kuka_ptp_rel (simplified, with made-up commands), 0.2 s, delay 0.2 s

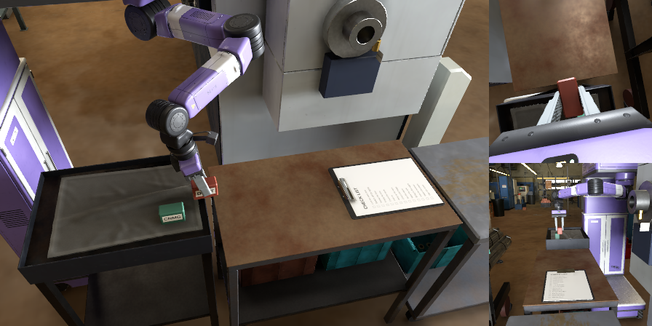R joints 43 97 99 98 93 92 37, 401 -527 157, 26 1 -96, 4 -100 0, 36. Torso joints 361. Camera 362 -1232 938, 15 69 -70, 98 -21 1

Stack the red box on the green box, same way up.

PTP_REL {A1 4.62, A2 0.06, A3 -0.15, A4 -2.23, A5 -0.72, A6 0.81, A7 -1.41}
GRIP(30.5)
